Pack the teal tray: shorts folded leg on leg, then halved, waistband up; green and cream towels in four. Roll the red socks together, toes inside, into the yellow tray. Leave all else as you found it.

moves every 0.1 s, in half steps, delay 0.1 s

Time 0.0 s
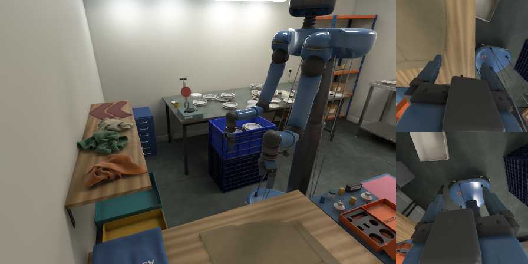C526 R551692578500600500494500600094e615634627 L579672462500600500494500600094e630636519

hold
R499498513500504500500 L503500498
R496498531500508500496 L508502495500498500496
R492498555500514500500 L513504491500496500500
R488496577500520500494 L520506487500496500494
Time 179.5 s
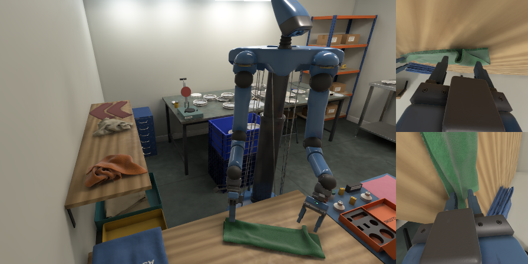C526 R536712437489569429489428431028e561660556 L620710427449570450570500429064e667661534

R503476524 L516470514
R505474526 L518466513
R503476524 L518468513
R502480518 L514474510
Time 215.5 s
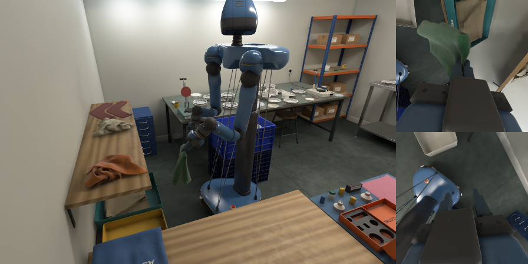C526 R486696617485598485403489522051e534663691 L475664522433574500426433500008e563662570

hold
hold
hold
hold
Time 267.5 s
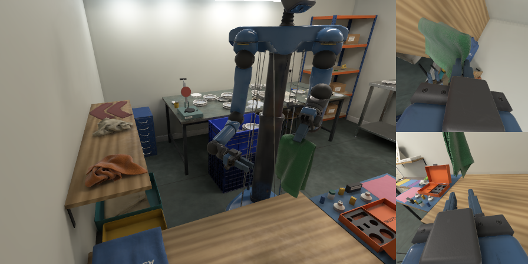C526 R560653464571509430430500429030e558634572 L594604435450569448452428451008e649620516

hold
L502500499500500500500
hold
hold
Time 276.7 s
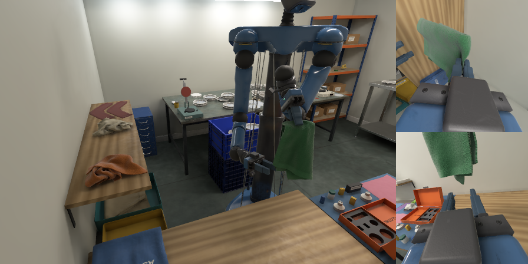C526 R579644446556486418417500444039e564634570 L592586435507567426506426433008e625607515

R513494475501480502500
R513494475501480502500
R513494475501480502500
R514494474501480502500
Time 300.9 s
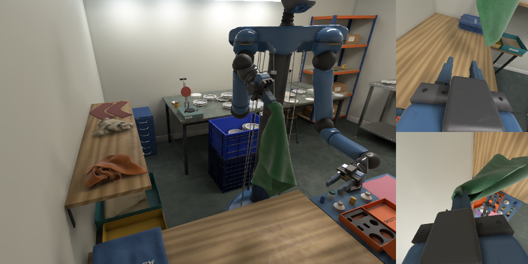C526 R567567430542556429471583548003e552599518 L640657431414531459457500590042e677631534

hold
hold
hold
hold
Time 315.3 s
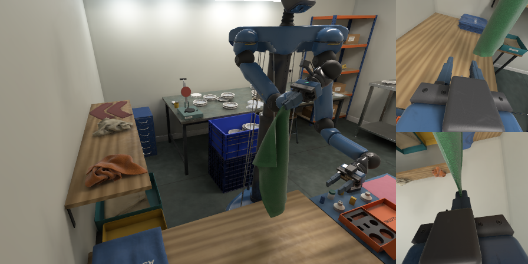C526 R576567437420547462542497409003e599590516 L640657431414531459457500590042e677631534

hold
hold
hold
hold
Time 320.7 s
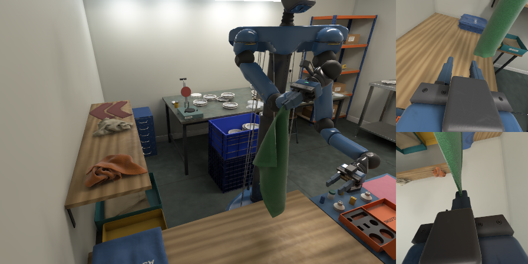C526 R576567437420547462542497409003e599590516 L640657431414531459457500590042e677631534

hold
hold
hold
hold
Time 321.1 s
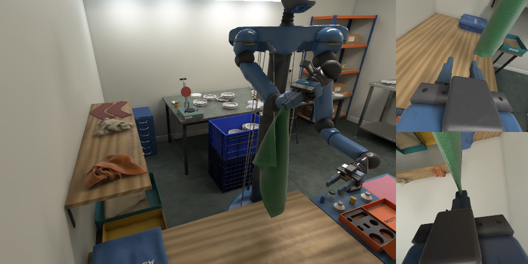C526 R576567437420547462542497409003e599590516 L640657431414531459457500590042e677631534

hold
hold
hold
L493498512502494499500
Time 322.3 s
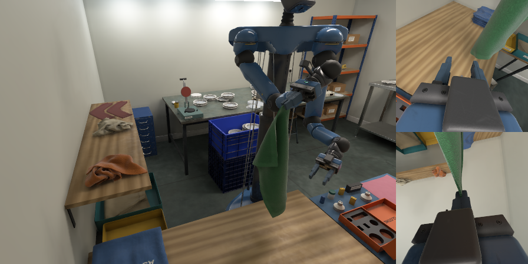C526 R576567437420547462541497409003e599590516 L628657444434544440432498573048e672636559

L461492535506472491500
L461490535504472495500
L459488536501472497503
L456486535497472499500
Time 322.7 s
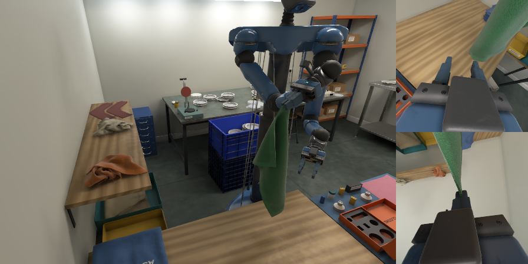C526 R576567437420547462541497409003e599590516 L619655452450551430418500557048e674636568

L452480533494472502500
L452478533492472503500
L451478531491472504500
L452476529491470504500
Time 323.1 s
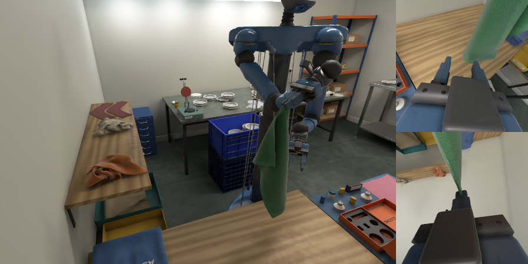C526 R576567437420547462541497409003e599590516 L608651460467548419408501539051e677636569

L452474526491470504500
L455472519491472504500
L460472512491472504500
L466472503488474503500
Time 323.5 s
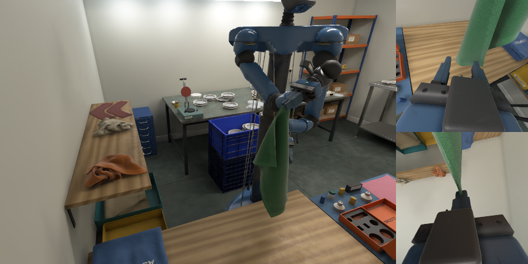C526 R576567437420547462541497409003e599590516 L597645465484541410402501518051e672636562

L469472496484478501500
L471472492478480500500
L472472494477482498500
L472472494476484496500
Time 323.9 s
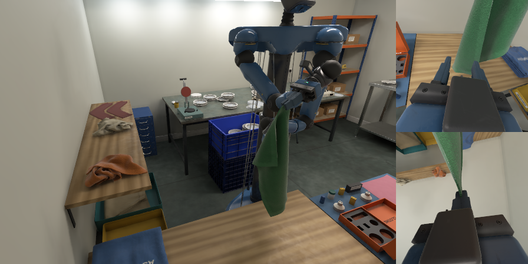C526 R576567437420547462541497409003e599590516 L590639465501528404400501499051e660635557

L472470494475484497500
L474470493475482497500
L475470495477482498500
L477470493477484498500
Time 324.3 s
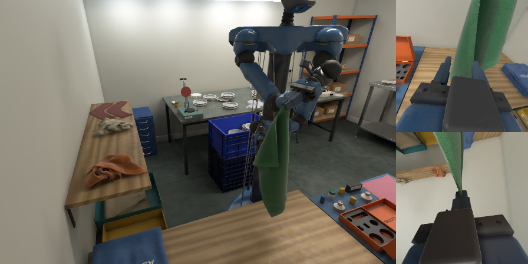C526 R576567437420547462541497409003e599590516 L584632463515510402401502486051e649633553

L478470492476484496500
L482474495480486499500
L486482497486492500500
L494492499493496500500
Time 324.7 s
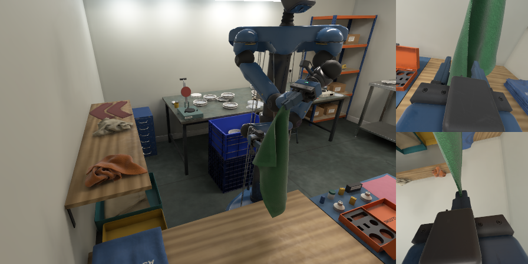C526 R576567437420547462541497409003e599590516 L579626462527493404404500473051e638628549

L500496500
hold
hold
hold
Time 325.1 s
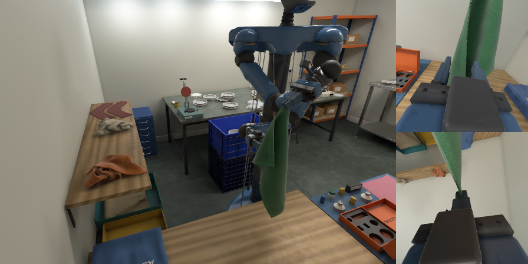C526 R576567437420547462542497409003e599590516 L578625462528489405404499472051e636627548

hold
hold
hold
hold
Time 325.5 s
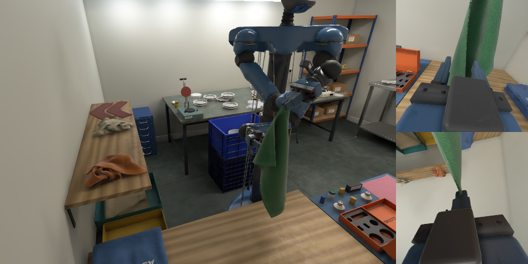C526 R576567437420547462541497409003e599590516 L578625462528490405404499472051e636627548

hold
hold
hold
hold
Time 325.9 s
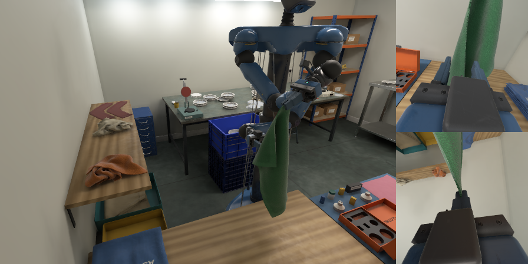C526 R576567437420547462542497409003e599590516 L579625462528490405404499472051e636627548

hold
hold
hold
hold
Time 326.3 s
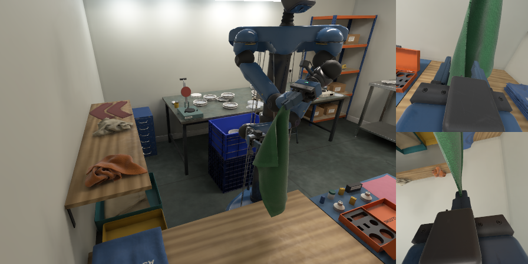C526 R576567437420547462541497409003e599590516 L578625462528490405404499472051e636627548

hold
L503496493500498500500
L506490484502496499500
L509486473502494499500
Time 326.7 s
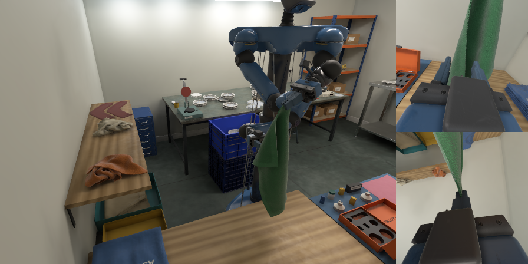C526 R576567437420547462542497409003e599590516 L579625461529490405404500471051e636627548

L512484464500492500500
L513482461499492498500
L516484461499492498500
L516484461500494500500
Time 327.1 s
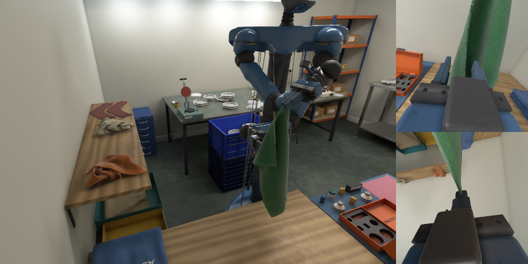C526 R576567437420547462542497409003e599590516 L582621453535489407406501465051e633625544

L516486461500494500500
L514486463500496500500
L514486463500496500500
L512490471
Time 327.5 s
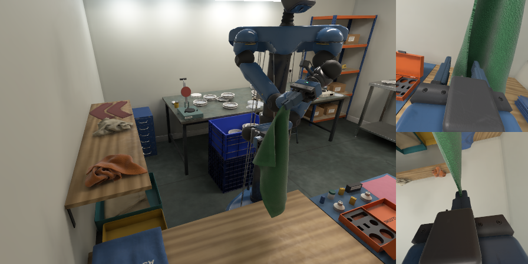C526 R576567437420547462542497409003e599590516 L585618444538489408408500461051e632623539

L508494478
L505496490
hold
L501500502
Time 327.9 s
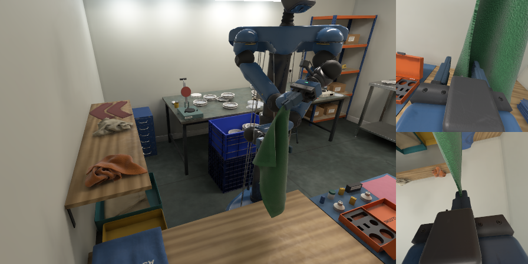C526 R576567437420547462541497409003e599590516 L587617440539489409408501461051e631622537

hold
hold
hold
hold
hold
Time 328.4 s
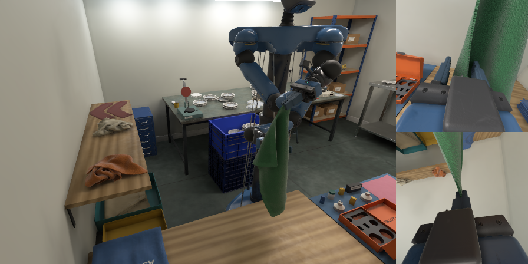C526 R576567437420547462542497409003e599590516 L587617440539489409408501461051e631622537

hold
L500498500500498500500
hold
hold
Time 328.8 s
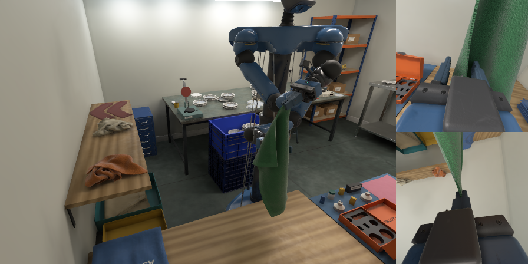C526 R576567437420547462541497409003e599590516 L587617440540489409408501460051e631622536

hold
hold
hold
L499500503
L499500503500500500485
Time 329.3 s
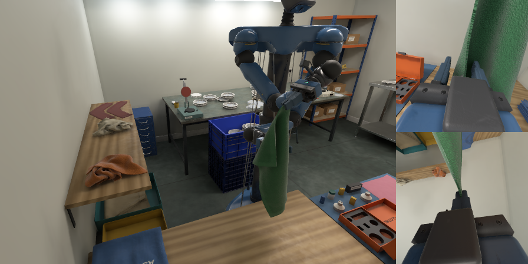C526 R576567437420547462541497409003e599590516 L587617440540489409408501460051e631622536

hold
hold
hold
hold
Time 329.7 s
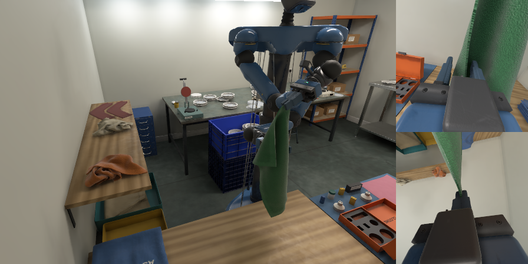C526 R576567437420547462542497409003e599590516 L587617440540489409408501460037e631622536

hold
L500498500500500500488
hold
L500500500500500500490
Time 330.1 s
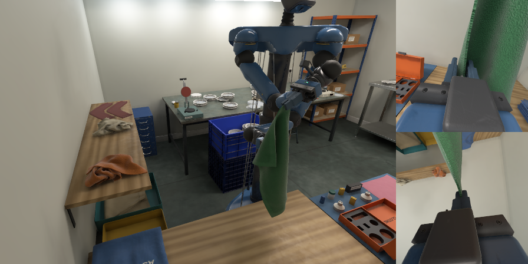C526 R576567437420547462542497409003e599590516 L587617440540489409408501460024e631622536

hold
L501500502500500500497
L501498502
hold
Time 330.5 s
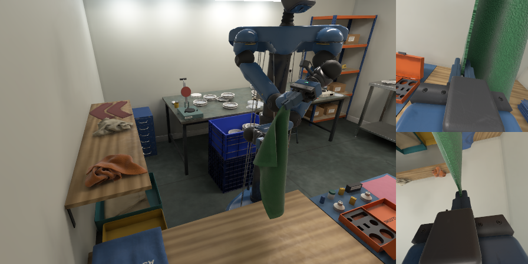C526 R576567437420547462541497409003e599590516 L587617440540489409408501460011e631622536

hold
L500500500
hold
L500498500500500500503
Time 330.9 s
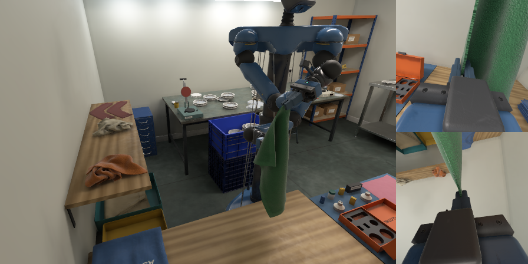C526 R576567437420547462541497409003e599590516 L587617440540490409408501460011e631622536

hold
hold
hold
L501500502500500500497
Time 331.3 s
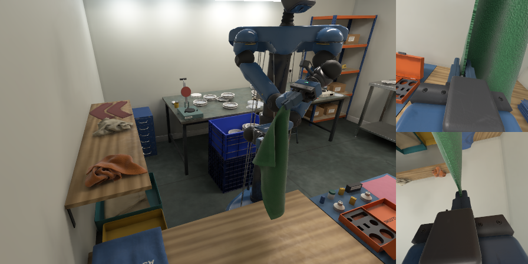C526 R576567437420547462541497409003e599590516 L587617440540490409408501460014e631622536

hold
L500500500500500500508
hold
hold
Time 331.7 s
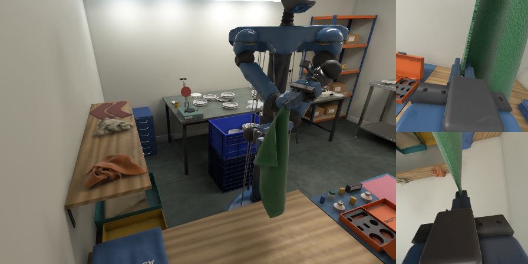C526 R576567437420547462542497409003e599590516 L587617440540490409408501460011e631622536

hold
hold
hold
hold
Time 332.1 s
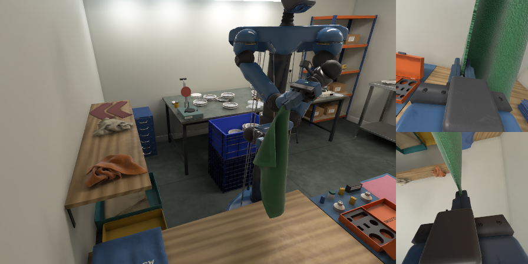C526 R576567437420547462541497409003e599590516 L587617440540490409408501460012e631622536

hold
hold
hold
hold
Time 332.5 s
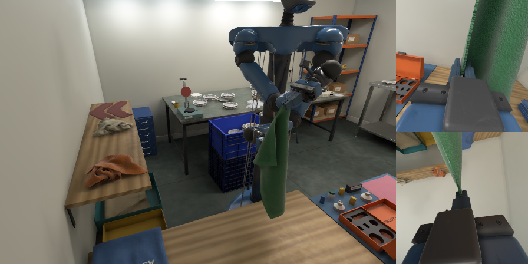C526 R576567437420547462541497409003e599590516 L587617440540490409408501460012e631622536

hold
hold
hold
hold
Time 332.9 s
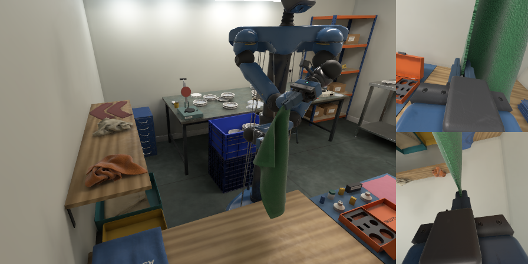C526 R576567437420547462542497409003e599590516 L587617440540490409408501460012e631622536

hold
hold
hold
hold
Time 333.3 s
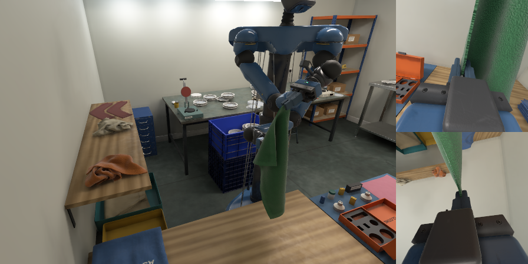C526 R576567437420547462541497409003e599590516 L587617440540490409408501460012e631622536

hold
hold
hold
hold
